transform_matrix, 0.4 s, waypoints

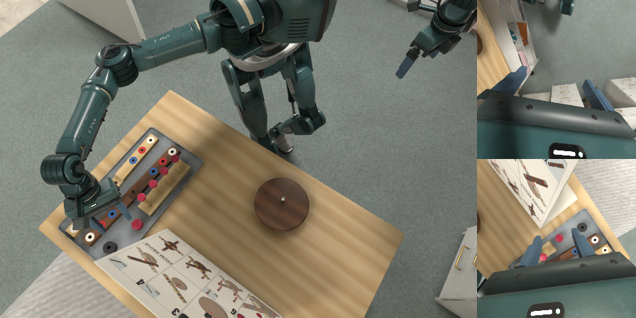R 286 -742 202, 34 -2 -94, -7 -100 -1, 58. L 398 124 312, 0 0 -100, 0 100 0, 110. Base. Camera 606 -571 965, -34 21 -91, 56 83 -2
right matrix: 0.937 -0.075 0.342 0.286 -0.072 -0.997 -0.019 -0.742 0.343 -0.007 -0.939 0.202; gripper: 0.058
left matrix: -1.000 -0.001 0.000 0.398 -0.001 1.000 -0.001 0.124 0.000 -0.001 -1.000 0.312; gripper: 0.110
base: 0.000 0.000 0.000

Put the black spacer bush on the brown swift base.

right matrix: 0.813 -0.476 0.336 0.265 -0.442 -0.880 -0.175 -0.819 0.379 -0.007 -0.925 0.157
